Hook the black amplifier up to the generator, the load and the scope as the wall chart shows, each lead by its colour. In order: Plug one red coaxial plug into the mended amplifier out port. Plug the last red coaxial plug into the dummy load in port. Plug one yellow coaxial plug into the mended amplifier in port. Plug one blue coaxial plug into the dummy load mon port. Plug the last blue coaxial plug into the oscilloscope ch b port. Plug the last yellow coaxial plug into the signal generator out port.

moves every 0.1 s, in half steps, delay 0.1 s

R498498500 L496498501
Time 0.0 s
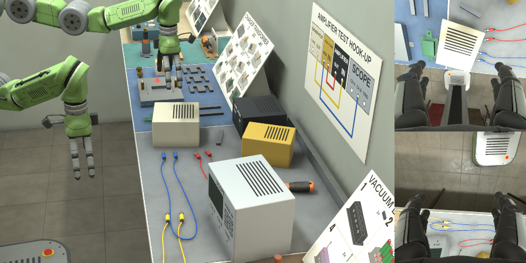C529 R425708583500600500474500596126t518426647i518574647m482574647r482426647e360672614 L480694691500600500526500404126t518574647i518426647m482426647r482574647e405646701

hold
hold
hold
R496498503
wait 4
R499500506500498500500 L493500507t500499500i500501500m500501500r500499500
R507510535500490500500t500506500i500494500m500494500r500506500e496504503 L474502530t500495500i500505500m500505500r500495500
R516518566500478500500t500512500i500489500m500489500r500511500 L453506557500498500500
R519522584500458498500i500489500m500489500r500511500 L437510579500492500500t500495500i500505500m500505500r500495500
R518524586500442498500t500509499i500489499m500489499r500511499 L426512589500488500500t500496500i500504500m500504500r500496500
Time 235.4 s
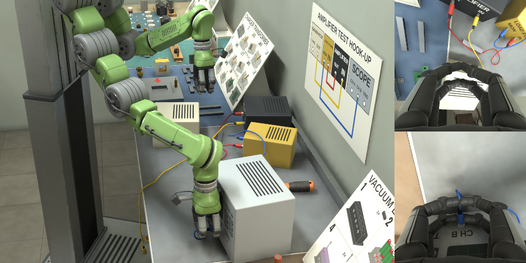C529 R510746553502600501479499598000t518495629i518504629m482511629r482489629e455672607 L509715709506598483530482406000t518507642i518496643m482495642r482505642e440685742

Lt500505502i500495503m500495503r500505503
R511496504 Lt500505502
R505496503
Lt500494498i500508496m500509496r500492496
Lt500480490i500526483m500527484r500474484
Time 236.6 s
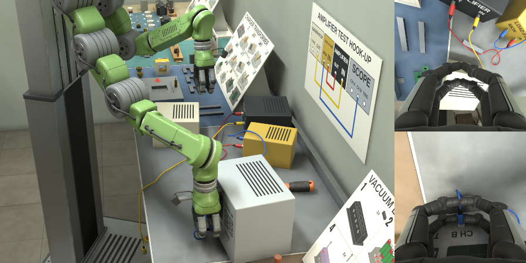C529 R510746553502600501478500598000t518495629i518504629m482511629r482489629e455673608 L510716709505598483530482406000t518508643i518496644m482494644r482507643e440685742

Li500496502m500496501
Lt500494498i500508496m500508496r500492496
Lt500480491i500526484m500526484r500474485
Lt500471482i500539469m500538470r500462471
Lt500476485i500532475m500533475r500467476
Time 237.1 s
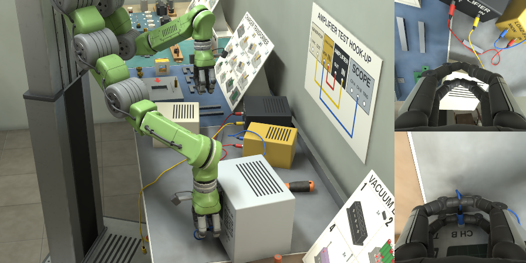C529 R510746553502600501478500598000t518495629i518504629m482511629r482489629e455673608 L510716709505598483530482406000t518506643i518496643m482496642r482505642e440685742

R507496505 Lt500484490i500525483m500525484r500475484
R501496502 Lt500491495i500516491m500516491r500484491
R496498501 Lt500498498i500507497m500507497r500493497
R496498501 Lt500504502i500497502m500497502r500503502
Lt500505501i500495502m500496502r500504502
hold
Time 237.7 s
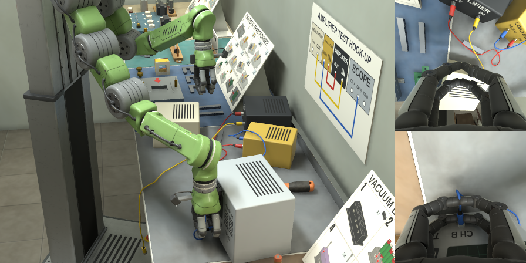C529 R509746553503600501478500598000t518495629i518504629m482511629r482489629e455673608 L510716709505598483530482406000t518509644i518495644m482494644r482507644e440685743

Lt500494498i500508496m500507496r500493496
Lt500480491i500526484m500525484r500475485
Lt500470482i500538470m500538470r500463471
R496496501 Lt500477486i500532476m500532477r500469477
Lt500484490i500524484m500523485r500477485
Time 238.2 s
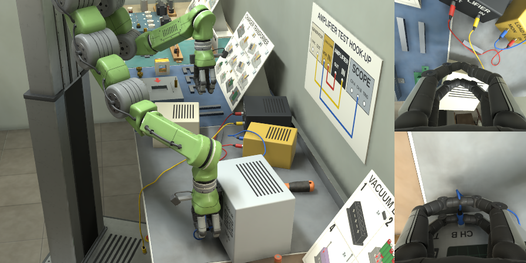C529 R509746553502600501478500598000t518495629i518504629m482511629r482489629e455673608 L510716709505598483530482406000t518506643i518496643m482496642r482505642e440685743

Lt500491495i500516491m500514492r500486492
Lt500498498i500506497m500505498r500495498
Lt500505502i500496503m500495503r500505503
Lt500505501i500496502
Li500496502
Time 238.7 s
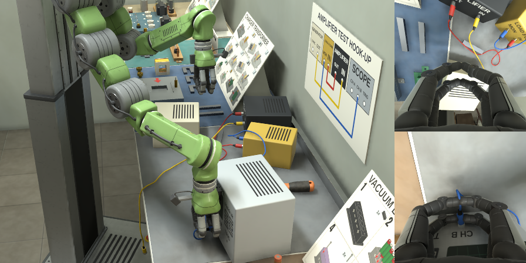C529 R509746553502600501478500598000t518495629i518504629m482511629r482489629e455673608 L510716709505598483530482406000t518509644i518495644m482493644r482508644e439685743

Lt500494498i500508496m500509496r500491496
Lt500480490i500526483m500527483r500473483
Lt500470482i500538469m500539470r500461470
Lt500477486i500532476m500532476r500468477
Lt500484490i500524484m500524484r500476485
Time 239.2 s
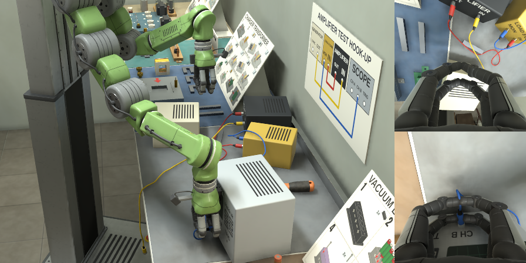C529 R509746553502600501478500598000t518495629i518504629m482511629r482489629e454673608 L510716709505598483530482406000t518506643i518497643m482496642r482505642e439685743

Lt500491495i500515492m500515492r500485492
Lt500498498i500506497m500506497r500494497
Lt500505501i500496502m500496502r500504502
Li500496502m500496502r500504502
Lt500503501i500496502
Lt500490496i500513493m500513493r500487493
Lt500478489i500530480m500530480r500470481
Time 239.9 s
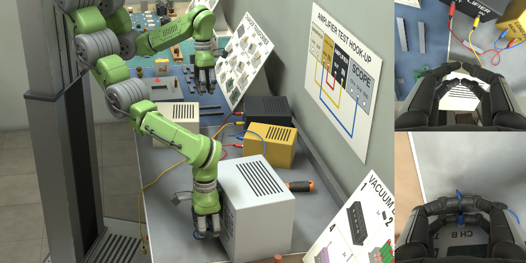C529 R509746553502600501478500598000t518495629i518504629m482511629r482489629e454673608 L510716709505598483530482406002t518511644i518493645m482492644r482509644e439685743

Lt500472483i500538470m500537471r500463471
Lt500477486i500532476m500531477r500469477
Lt500484491i500524484m500523485r500477485
Lt500491495i500515491m500514492r500486492
Lt500498499i500506498m500505498r500495498
Lt500505501i500496502m500495502r500505502
Lt500505501i500496502r500505502
